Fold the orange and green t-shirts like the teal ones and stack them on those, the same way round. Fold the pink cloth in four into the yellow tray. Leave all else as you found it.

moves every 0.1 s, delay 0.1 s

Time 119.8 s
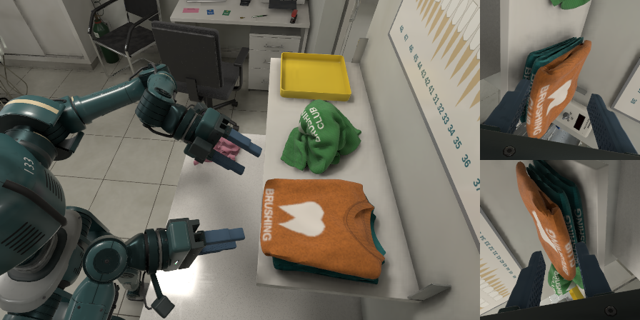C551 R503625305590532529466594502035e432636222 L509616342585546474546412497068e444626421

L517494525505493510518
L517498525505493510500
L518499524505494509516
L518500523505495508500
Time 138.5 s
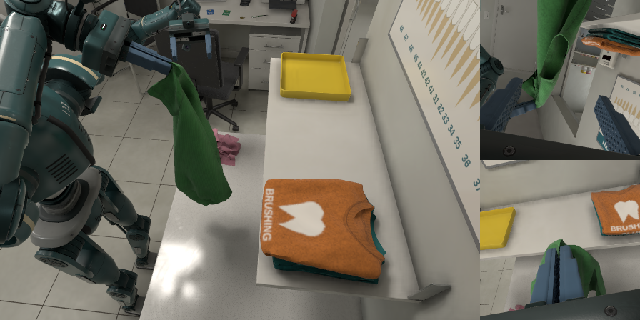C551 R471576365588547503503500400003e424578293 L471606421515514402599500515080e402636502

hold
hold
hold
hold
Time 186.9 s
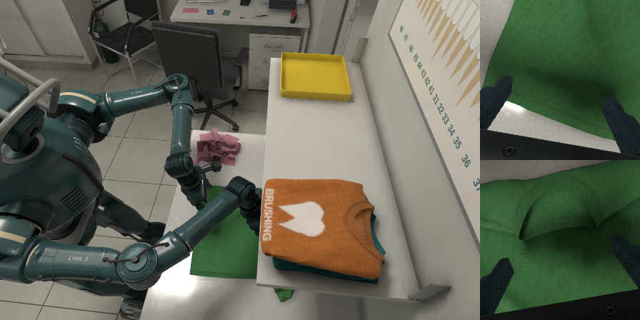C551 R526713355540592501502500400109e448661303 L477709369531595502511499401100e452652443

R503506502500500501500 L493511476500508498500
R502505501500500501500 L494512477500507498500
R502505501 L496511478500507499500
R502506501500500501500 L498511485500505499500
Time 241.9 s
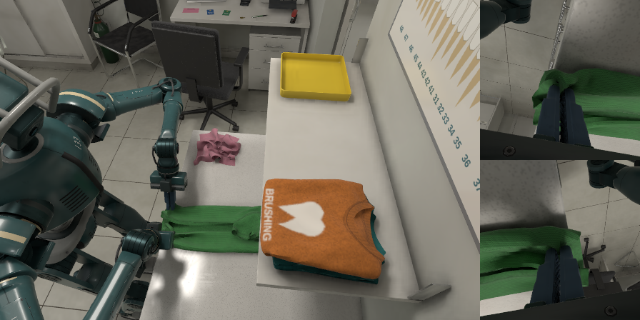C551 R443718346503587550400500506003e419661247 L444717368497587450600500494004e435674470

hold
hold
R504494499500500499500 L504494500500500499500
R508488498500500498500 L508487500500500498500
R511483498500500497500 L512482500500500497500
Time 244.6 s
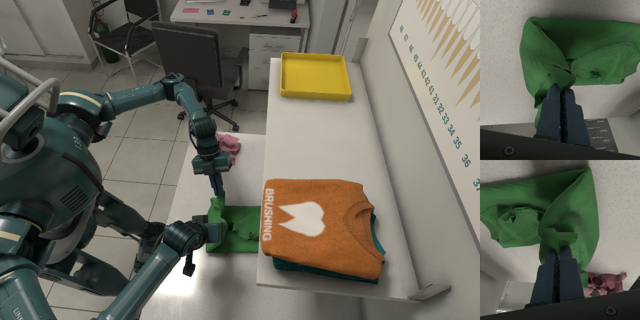C551 R486695341526583549404526506003e426653253 L487694368519584449596474494004e443663463

R515502499499500498500 L515502499500500497500
R520504498500500497500 L521504499500500497500
R523505498500500496500 L523505499500500497500
R526506498500500496500 L525506499499500496500
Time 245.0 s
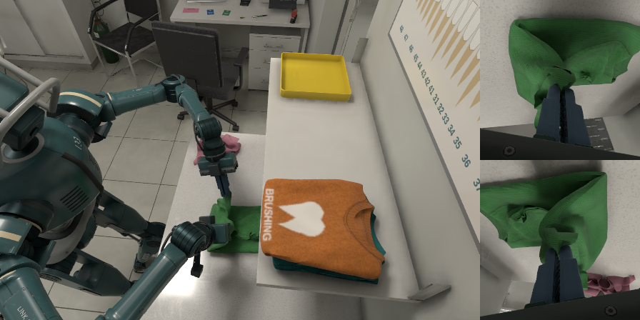C551 R492696340528583549404529506003e428654255 L493695368522583449596471494004e444664461

R528507498499500495500 L527508499499500496500
R529509498499500495500e508504509 L528509499500500495500
R529510497500500495500e508502511 L529510499500500495500
R528511497500500496500e509505511 L529511499500500495500
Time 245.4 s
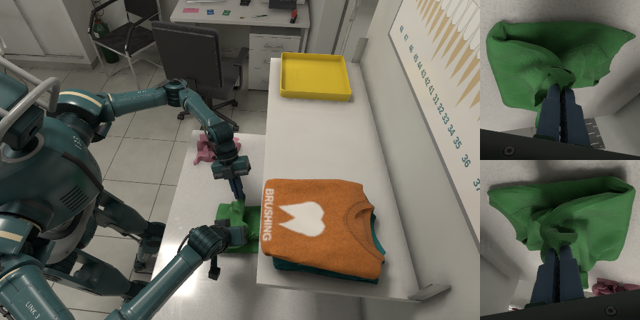C551 R503699340533581548406535505003e432656259 L504698368527581448594465494004e446665457

R528513498500500496500 L528514499
R527515499 L527515499500500497500
R526517499500501497500 L526517499
R524518499 L524518500500500498500
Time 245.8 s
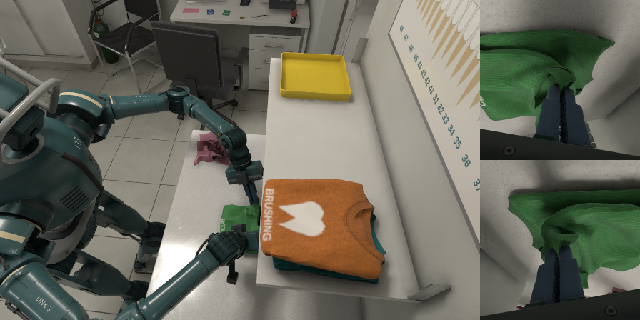C551 R514704339536580548408538505003e435659264 L515703367530580448592462494004e448668452

R523518499500500498500 L522517499500500498500
R521517499 L520516500
R519515499 L518515500
R516513499 L516513500
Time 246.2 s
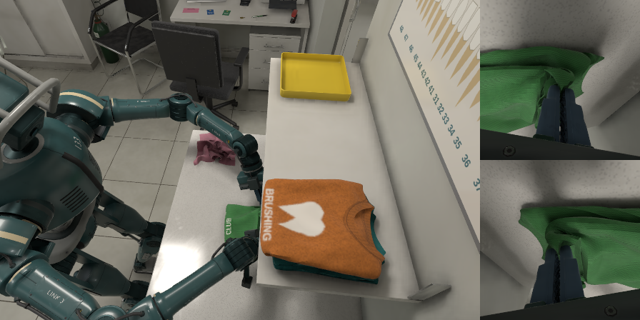C551 R524712339537579548409540505003e439664271 L525711367531580448591460494004e450671445

R513511499 L513511499
R507507500 L508507500
hold
hold
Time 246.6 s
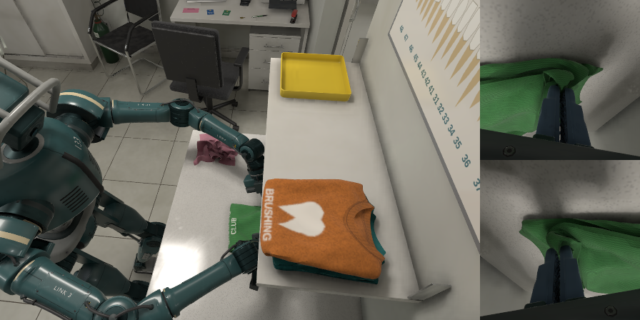C551 R528716339538579548409540506003e441667276 L530716367532579448591460494004e451673440

hold
R501500499
R501500499500500499510 L500500500500500500505
R500499500500500500505 L499499500
R498498501500500502507 L499498499500500501509
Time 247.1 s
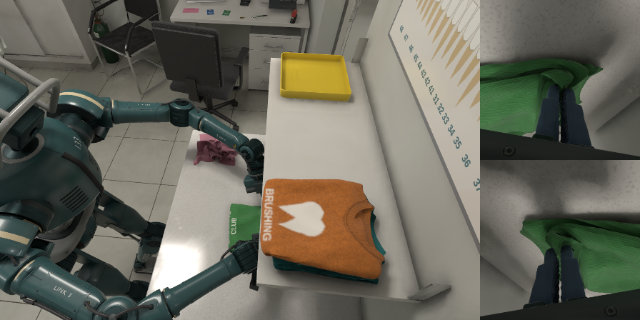C551 R529716339538579548409541506010e441667276 L530715367532579448591460494007e451673440

R498496502500500503500 L499497499500500503500
R498496502500500503515 L498496499500500503512
R498497501500500503500 L497497499500500503500
R497498501500500503515 L497498500500500503515
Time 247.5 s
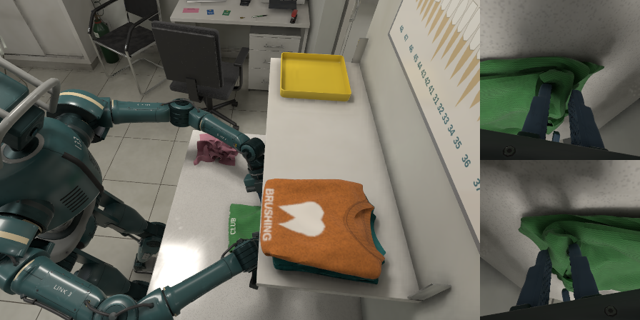C551 R528715339536580548408538506025e442666277 L529714367529580448592462494025e451672439

R497499501500500503500 L498499500500500504500
R497499501500500503511 L498499500500500504511
R498500500500500503500 L498500500500500503500
R498500500500500503500 L498500500500500502500
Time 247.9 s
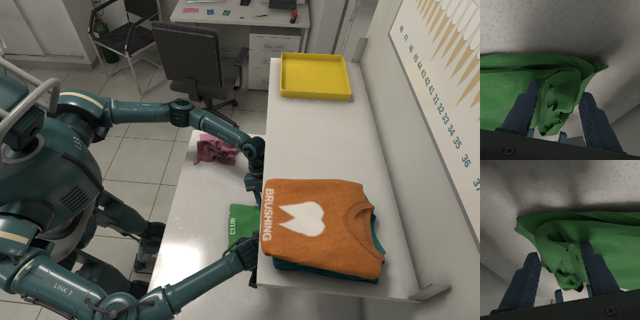C551 R527714340533581548406534506045e442665278 L528714367526581448594466494044e452672438

R499500500
hold
hold
hold
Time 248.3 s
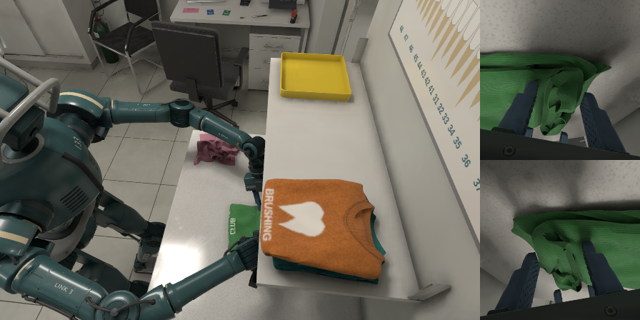C551 R526714340530582548405531506048e443665278 L527714367524582448595469494048e452671438

hold
R503500500500500499500 L503499499500500499500
R507499500500500497500 L507499499500500497500
R509499500500500496500 L509499499500500496500
R510499500500500495500 L510499499500500496500
R511499501500500495500 L511498498500500495500
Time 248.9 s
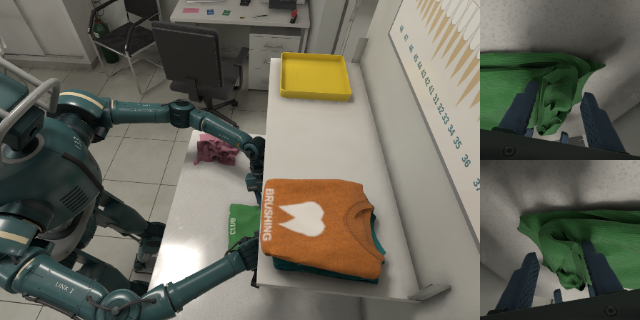C551 R528714340533581548406534506048e443666279 L530713366526581448594466494048e452671437

R511499501500500495500 L511498498500500495500
R510498501500500495500 L510498498499500495500
R510498500499500495500 L510498498499500495500
R509499500499500496500 L509499499500500495500
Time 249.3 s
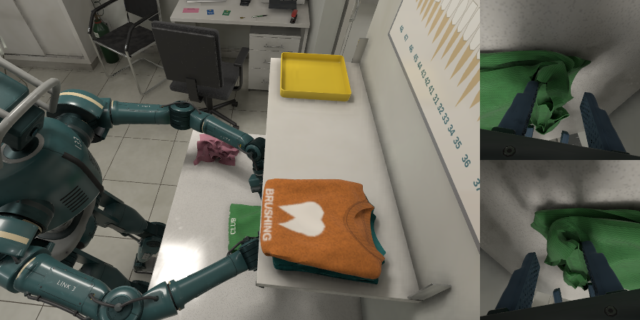C551 R533713340538579548409541506048e443666281 L534713366532579448591459494048e452671434

R508499500500500497500 L508499499500499496500
R505500500500500498500 L505500499
hold
hold
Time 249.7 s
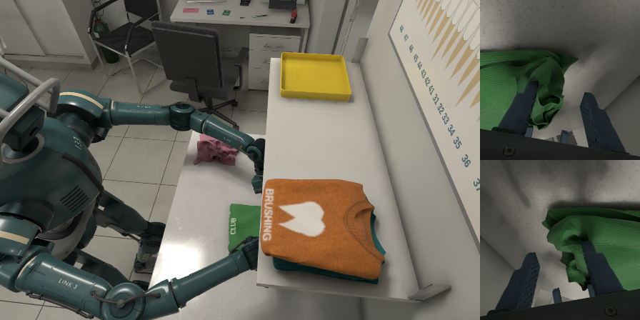C551 R536713340542577548411545505048e444666283 L537712365536577448589455495048e453671433

hold
hold
R503500500500500498496 L503500500500500499497
R506500500500500497494 L506501499500501497500
R508501501500500496500 L507501498500501496497
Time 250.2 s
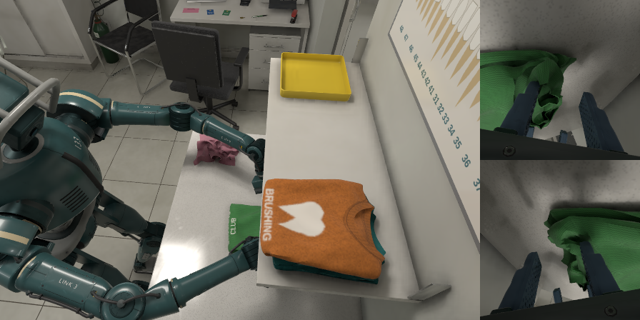C551 R537713340543577547412547505042e444667283 L538712365537577448588454495045e453671433

R508501501500500496497 L507502498499500495495
R508502500500500495500 L509501499499500495500
R509501499499500495497 L509502499500500495496
R509502499499500495500 L509502499500500495500
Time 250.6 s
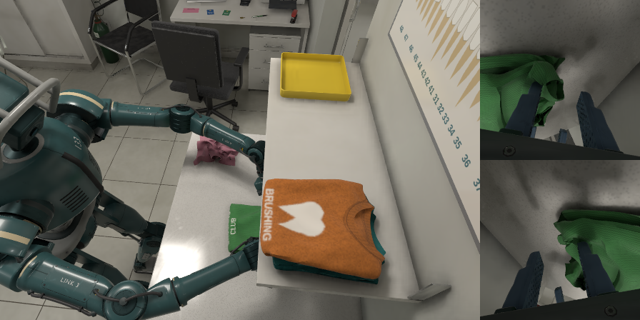C551 R540714340548574547415552505036e444668284 L541713365542574447585448495036e453672431

R509502500500501495496 L509503499500500495497
R509503500500501495500 L509502500500500495500
R509503499500500495500 L509502499500500495497
R508502499500500496500 L508503500499500496500
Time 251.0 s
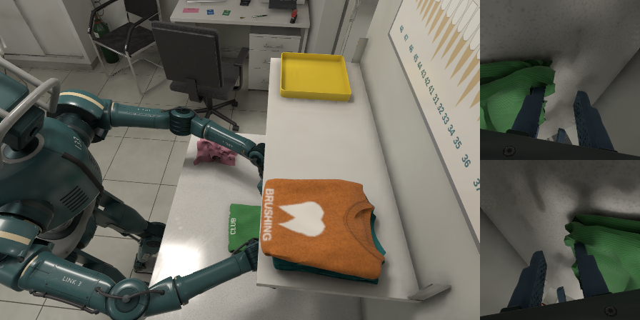C551 R544714340553570547419558505032e445669286 L545714364547571447581442494030e453673429

R507502500500500496500 L507502499499500497500
L504501500500500498500
R502501500500500499497
R500500499500500500497
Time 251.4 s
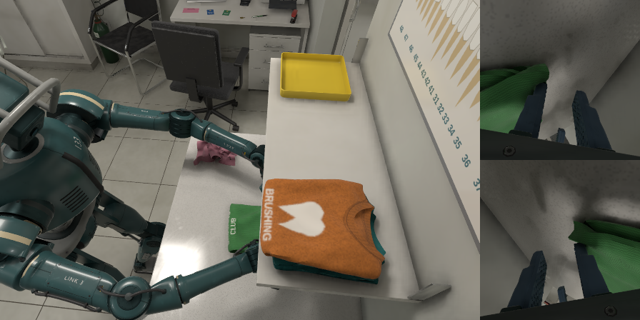C551 R546715340556568547421562505032e445671287 L547714364550568447579439495030e453674428

R500500500 L500500500
hold
hold
hold
R496490497500500500503 L499494502
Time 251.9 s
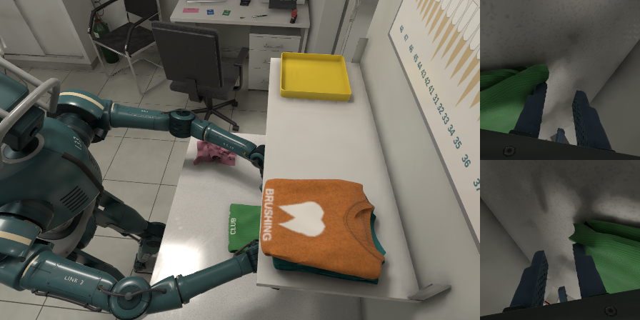C551 R546715340556568547421562505029e445671288 L547714364550569447579439495030e453674428

R492481495499500500505 L497489504
R490482496497499500500 L496486506
R489491500495497500500 L495487507
R489498501493495499500 L493491509500499501500
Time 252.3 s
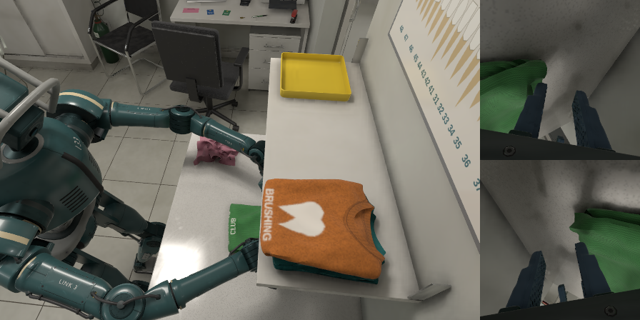C551 R543709339556569546421562503034e444667283 L546710366550568447579438495030e453673431

R488499502491493499505 L491495511500499502503
R487500504490493499500 L488497513501500503500
R487499506489493499503 L486497515501500503500
R486501506488492499500 L483498517501500503500
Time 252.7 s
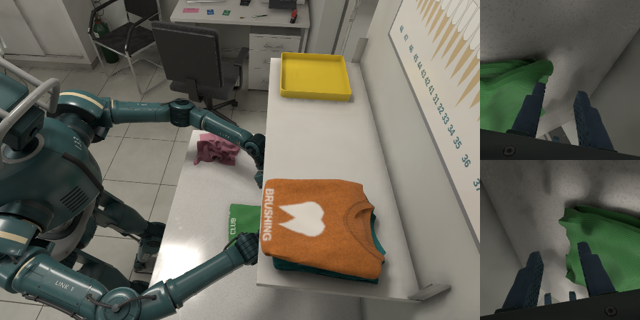C551 R538709340553574541423563487042e443664280 L542708370548570448580441495033e452672438

R486500507488492499504 L480498518501499504500
R486500508488491499500 L478499518501499505500
R487500508487491499504 L478499518501500504503
R488501508487491499500 L479499517501500504500
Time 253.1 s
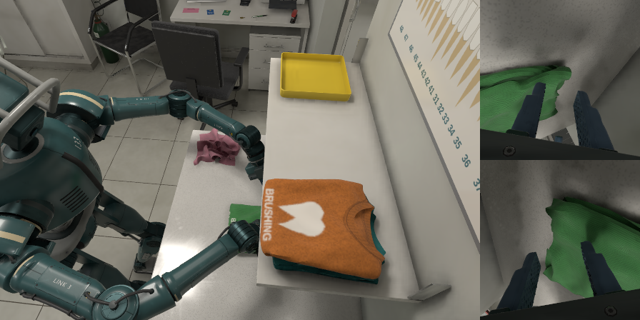C551 R532709343550579534427560467050e443660280 L533707378545573449584445495033e448671449

R489501507486491499504 L479499516501500505504
R490501506486490500500 L480499513502499506500
R490501505486490500505 L481500511502499508500
R491501505487489500500 L481500510503500509500
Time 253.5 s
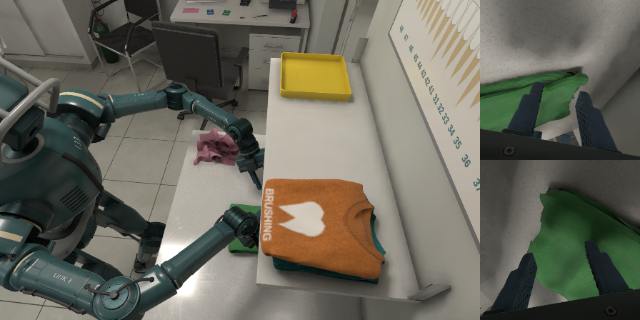C551 R528709345548584525433554449054e444656282 L526706384541577451587450495037e445670458

R491502505487489500505e503489510 L481500510503500510500
R492502505487489500500 L482500510503499509500
R492502505486489500505 L482500509503499509500
R492503504486489500500 L483500510503500509500
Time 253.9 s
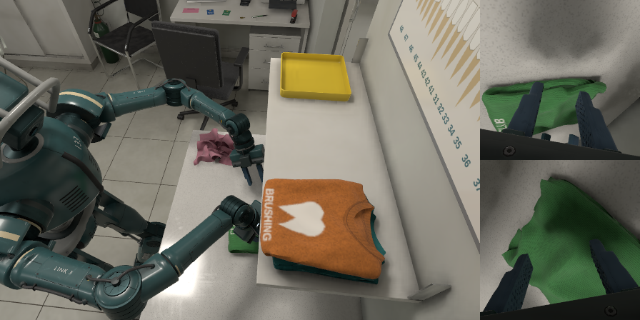C551 R524710347545588515444541428068e445652286 L517707388530584455593464494037e443668461

R493502504486489500504 L483500508503500510503
R494502503486489500500 L484499508503499509500
R494503504487489500505 L485499507503499509500
R495503503487490500500 L486500507503500509500
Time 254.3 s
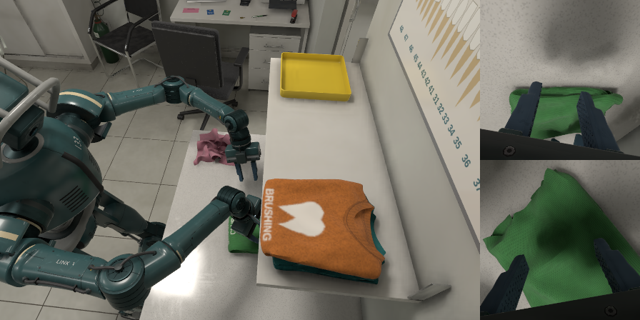C551 R521711349544590503457524413077e446650291 L510706392519589458597476493040e442666463

R496503503487490500504 L486500506503500509500
R497503502487490500500 L487500505502500508500
R498503502488490500503 L488500504502499507500
R498504503492490502500 L489500504502499507500
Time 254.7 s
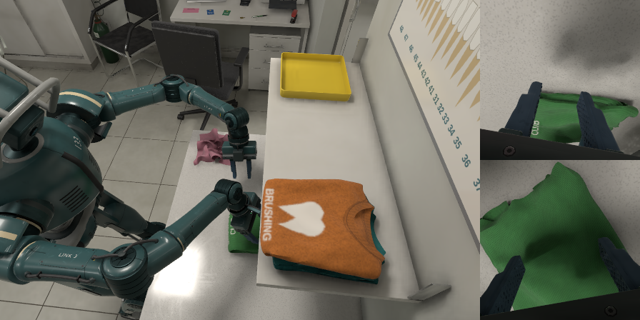C551 R520712350545589493471507405085e447649296 L504707394508592462599489493040e442665463

R498504504495490505500 L490500503503500507500
R497506504498491507500 L492500502502500506500
R497507504500491509504 L492500501502500506503
R497508503502491509500 L492500502502499505500
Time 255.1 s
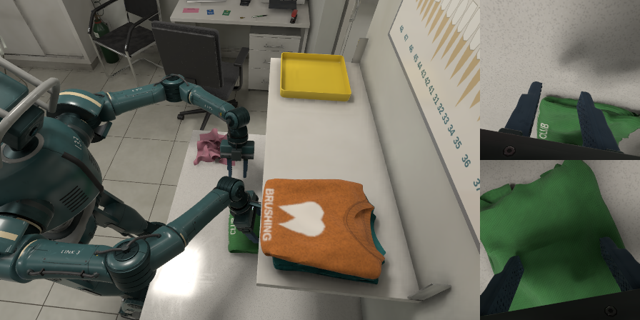C551 R519714352539592493484499401089e448649300 L500707395499593464600498493040e443664463

R497508504502492509500 L494500501501500504500
R497510503502493508500 L496500500501500503500
R498511502501494508500
R499513500501497508500 L500500500
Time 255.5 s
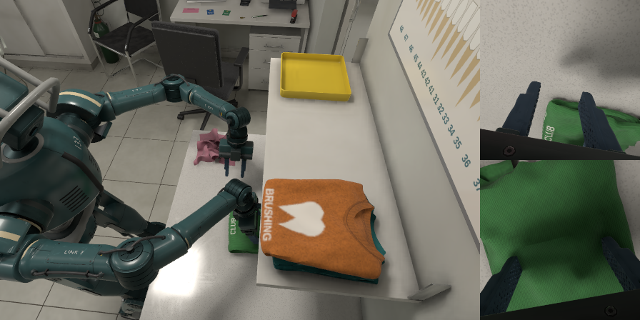C551 R518718353528596499496500400089e448653301 L498707395494594466600504494043e443664462

R499514500501499508500
R499510501
hold
hold
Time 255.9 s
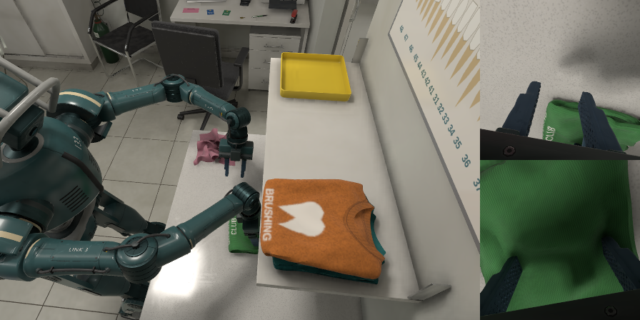C551 R517722353519598500497501400089e449657306 L498706395494594466600504494043e443664462

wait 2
R499502500499504502500
R498502500499509503500
R497502500500512504500
R497502500500513504500
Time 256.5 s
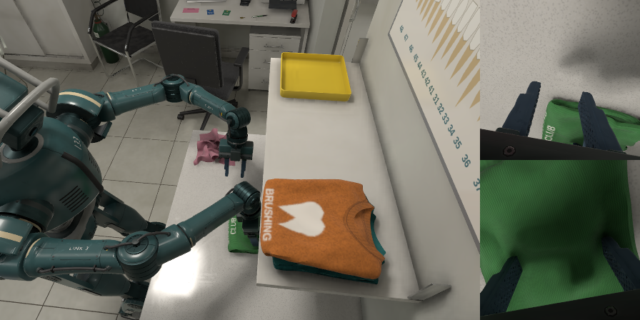C551 R517722353517598499492500400089e449657307 L498706395494594466600504494043e443664462

R496502500500514504500
R495502500500515503500
R493502500500515503500
R492502500501515503500
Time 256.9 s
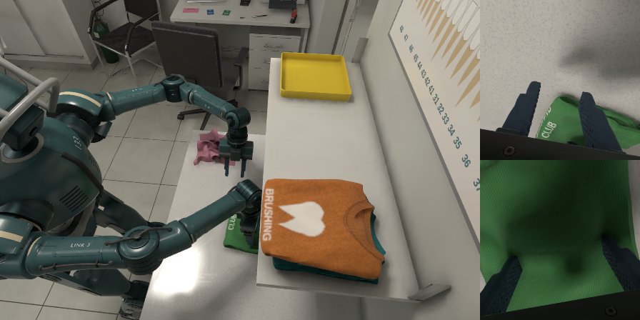C551 R516722353512599497475500403089e449658310 L498707395494594466600504494043e443664462

R491502500501516503500
R490502500501517504500
R489502500501517504500
R489503500501517503500
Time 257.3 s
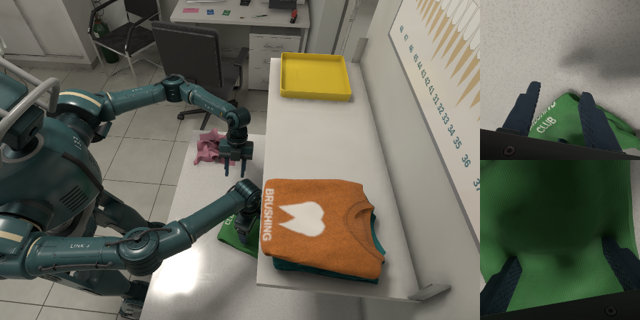C551 R512722353507600497452501412089e449658309 L498706395494594466600504494043e443664462

R488502500501518503500
R487502500501518503500
R487502500502519503500
R487502500502519502500
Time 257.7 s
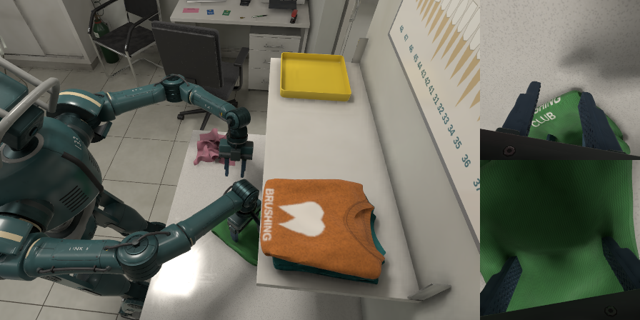C551 R508722354503600498435501424089e449657306 L498706395494594466600504494043e443664462

R486502500501519502500
R485502500499519501500
R485502500499519501500
R485502500499520501500
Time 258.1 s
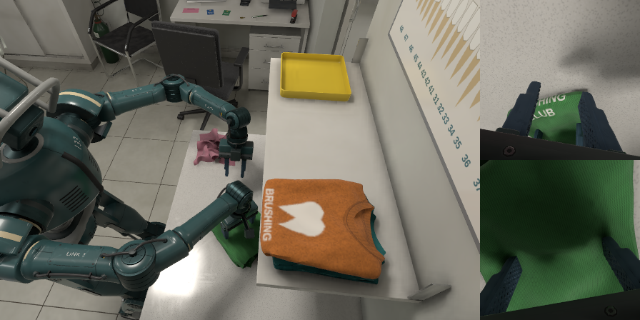C551 R503722354500600501417501444089e448656301 L498706395494594466600504494043e443664462

R485502500499520501500
R485502500499520501500
R485502500499520501500
R485502500500521500500
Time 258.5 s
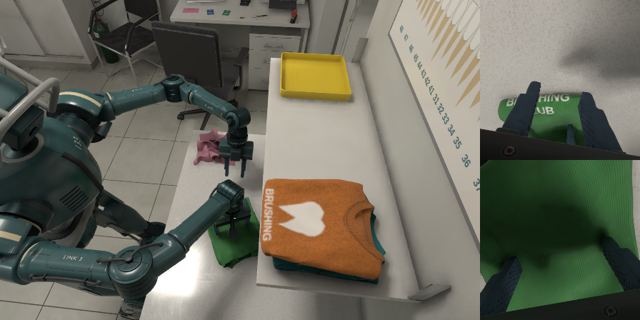C551 R496722354500600500404500472089e448655297 L498706395494594466600504494043e443664462

R485502500500521500500
R486502500499520501500e498493494
R486502500499520501500
R486502501499520501500
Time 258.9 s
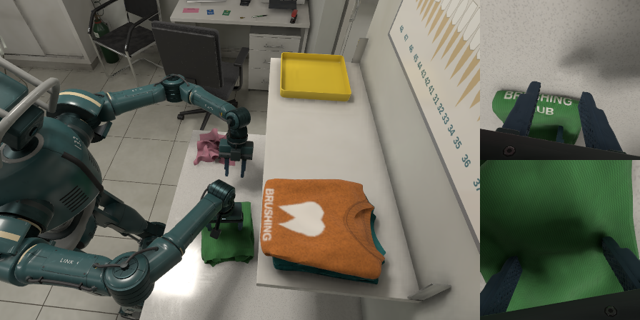C551 R490722355501600500400501500089e447653294 L498706395494594466600504494043e443664462

R486502500500521501500
R487502500500521501500
R487502500500521501500
R488502500499520501500
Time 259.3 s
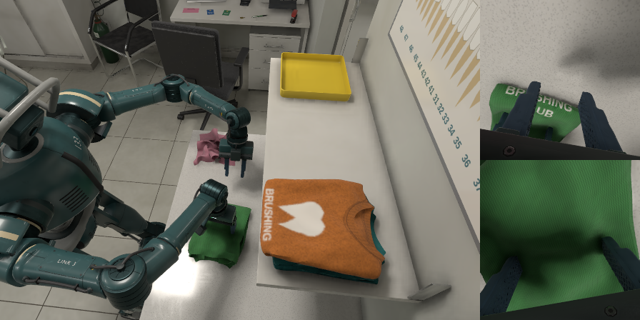C551 R486722355501600500403501525089e447651291 L498706395494594466600504494043e443664462

R489502500499520501500
R489502500500520500500
R490502500500520500500
R491502499500520501500
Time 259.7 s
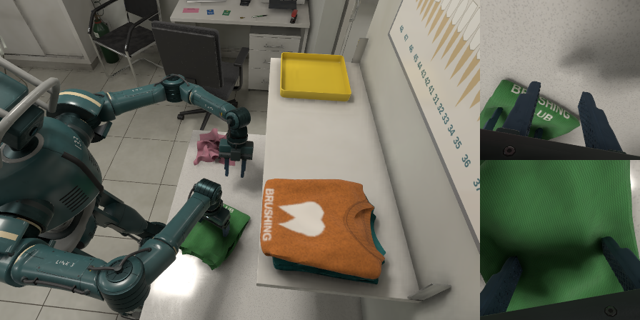C551 R481722355501600500416501554089e446650290 L498707395494594466600504494043e443664462

R493502500500519501500
R494502500500519501500
R494502500500519500500
R495502499500518500500
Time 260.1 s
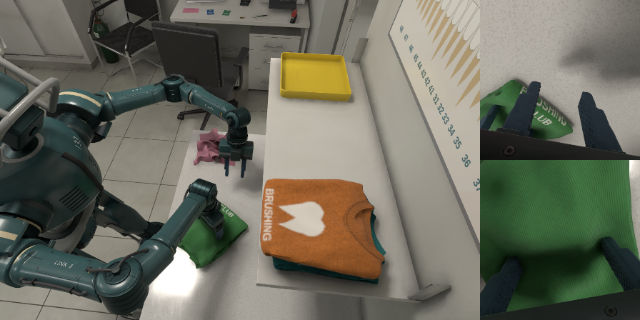C551 R478722355500600500433500574089e446649289 L498706395494594466600504494043e443664462

R497502499500518501500
R498502500500518501500
R498502500500517500500
R498502500500517500500
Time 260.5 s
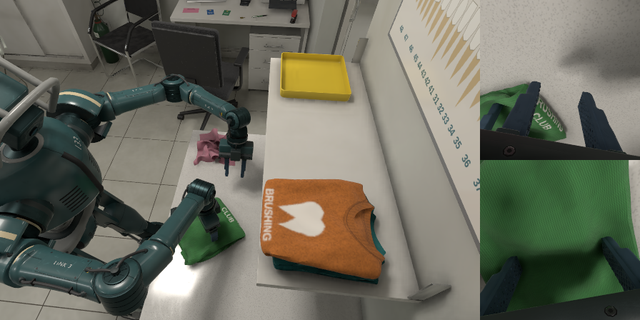C551 R477722355500600500454500589089e446648289 L498706395494594466600504494043e443664462

R499502499500517500500
R500502499500516501500
R500502500500515501500
R499502500500515500500
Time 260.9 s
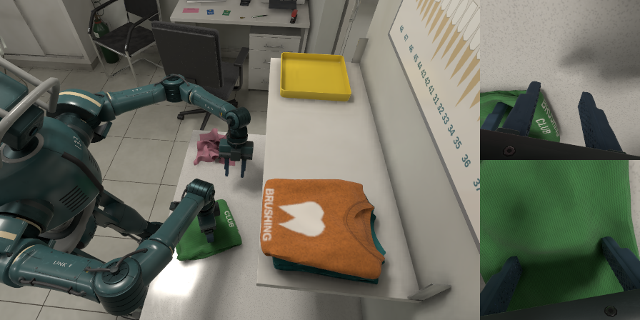C551 R477722355500600500475500597089e446648289 L498706395494594466600504494043e443664462

R499502500500514500500
R499502499500514500500
R499502499500513500500
R499502500500512500500
